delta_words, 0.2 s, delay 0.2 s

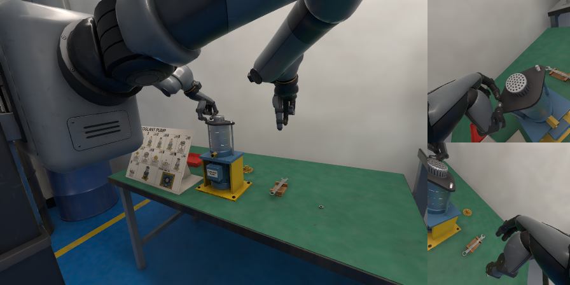R 214 136 658, 0 100 0, 39 0 92, 62, tips 17 8 123, 27 86 125, 6 86 125, -13 41 66. L -38 144 878, 0 100 1, -70 0 -72, 5, tips 17 -31 107, 25 -61 109, 6 -44 68, -13 -40 61. Base. Camera 456, -2 27 96, 100 8 0

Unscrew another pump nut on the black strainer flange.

R down 1 open 1t500500500i500500500m500500500r500500499 L right 2 away 1 cw 36 close 5t500497500i499504500m500501507r500500506 B500500500
